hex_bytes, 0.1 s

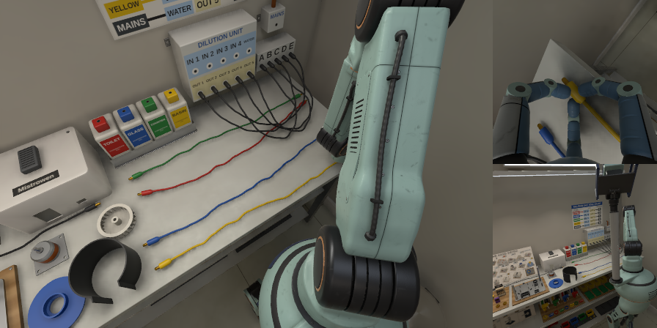R 361 688 470, 51 79 34, -65 62 -44, 14, tips 0 -15 130, 14 6 132, -13 6 132. Base. Head -32 58. Camera 695, 0 85 53, 100 0 0

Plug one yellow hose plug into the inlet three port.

8007E87E2800800800FFF8008127F67E68007F480D7F37F3800800800800800
